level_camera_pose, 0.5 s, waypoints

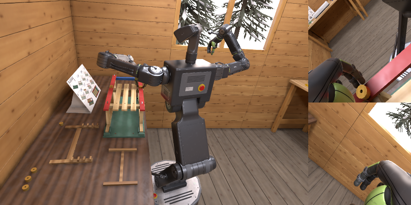R 495 352 1557, 0 100 0, -19 0 98, 34, tips 15 22 125, 24 71 126, 6 72 126, -10 40 66, -22 39 60. L -63 613 1368, -1 100 1, -100 -1 4, 31, tips 15 -24 124, 23 -70 125, 6 -70 126, -10 -41 65, -21 -39 60. Base. Camera 831, 4 48 87, 100 -7 0
R624588639500600500481500598034t500500500i500500500m500500500r500500500l500500500 L484653592499600501400499504031t500500500i500500500m500500500r500500500l500500500 B500500500

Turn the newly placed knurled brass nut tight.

R624588639500600500481500598035l500500499 L484653592499600501431500428030i500501500 B500500499
